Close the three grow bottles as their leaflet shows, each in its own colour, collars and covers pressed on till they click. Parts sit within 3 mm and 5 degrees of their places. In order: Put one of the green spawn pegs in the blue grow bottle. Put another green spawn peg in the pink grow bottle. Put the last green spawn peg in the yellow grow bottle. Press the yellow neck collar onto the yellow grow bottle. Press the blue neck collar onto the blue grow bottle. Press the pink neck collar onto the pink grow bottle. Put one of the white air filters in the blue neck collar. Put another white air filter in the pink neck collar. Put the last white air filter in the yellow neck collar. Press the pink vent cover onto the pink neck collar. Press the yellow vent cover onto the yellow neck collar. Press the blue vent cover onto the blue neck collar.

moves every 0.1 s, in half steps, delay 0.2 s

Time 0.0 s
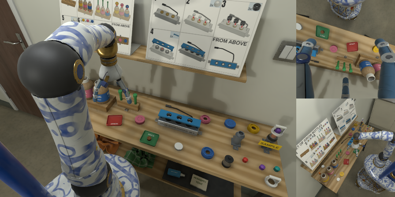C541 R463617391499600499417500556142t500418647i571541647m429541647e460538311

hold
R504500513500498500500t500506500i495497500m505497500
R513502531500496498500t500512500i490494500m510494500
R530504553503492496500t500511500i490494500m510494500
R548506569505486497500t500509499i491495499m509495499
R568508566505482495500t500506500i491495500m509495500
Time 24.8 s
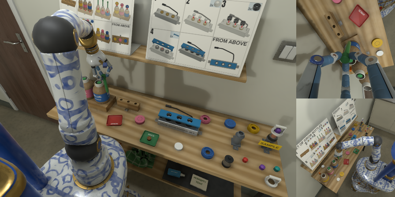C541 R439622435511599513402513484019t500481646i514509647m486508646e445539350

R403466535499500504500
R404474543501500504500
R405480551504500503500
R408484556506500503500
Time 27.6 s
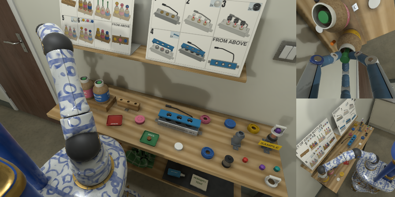C541 R382638465508598517402510485019t500481647i515508647m486508646e423563388

hold
R500500500t500506498i494495497m504497498
Rt500499500i499500500m501500500
R500502500i501500500m499500500
Rt500499500i502501500m499501500
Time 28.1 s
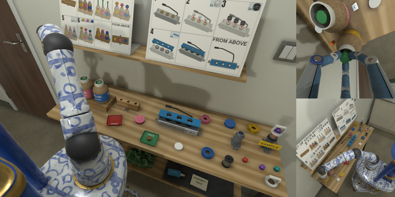C541 R382639465508598518402510485020t500480647i515509647m486508646e423563388

Rt500499500m498501500
R500496498t500498500i502501500m497501500
R502476498t500492499i509505499m492504500
R507456495498502500500t500487499i513507499m488507500
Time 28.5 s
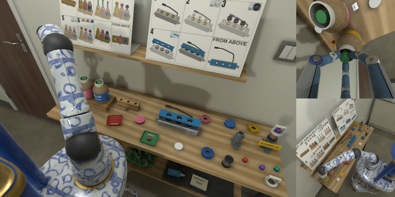C541 R382639465508598518402510485024t500478647i517510647m484509647e423563388

R529446486498508502500t500484499i516509499m485509500
R555448474497516504500t500483500i516509500m484510500
R581462463497524506500t500484500i515509500m484509500
R597478455495528505500t500490500i510506500e544450444
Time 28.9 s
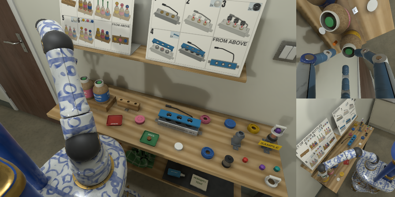C541 R386630463508598516401509489054t500463646i530517647m471517647e425561386

R601490452493530505500t500496500e542456444
R603496450493532505500
R603498452493530503500m499501500
R605500452493530503500
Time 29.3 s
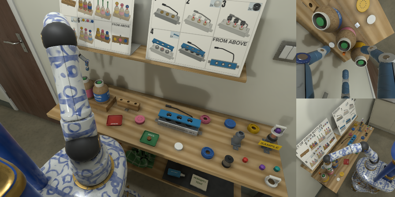C541 R405626454506599513401505509081t500451646i542524647m458524647e434550375

R605500452493532505500
R605500450493532505500
R605500450495532503500
R603500452495530503500
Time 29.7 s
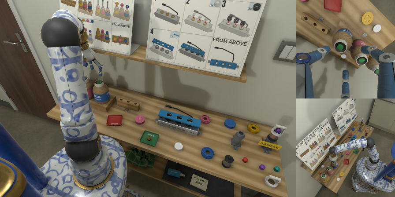C541 R427626444505600508405502531082t500451647i542524647m458524647e442544363

R601500454493530505500
R605500454493532505500
R603500454495532503500
R598498455495528503500
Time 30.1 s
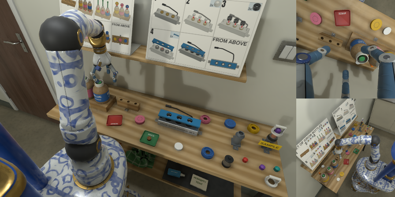C541 R448626434502600504414500551082t500451647i542524647m458524647e447540354

R578498466495522503500
R556498477496518501500
R530498489
hold
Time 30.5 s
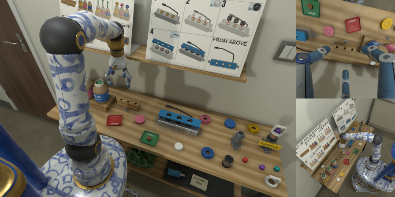C541 R467626425499600501425499567082t500451647i542524647m458524647e450539349

hold
hold
B500498500
B500492500
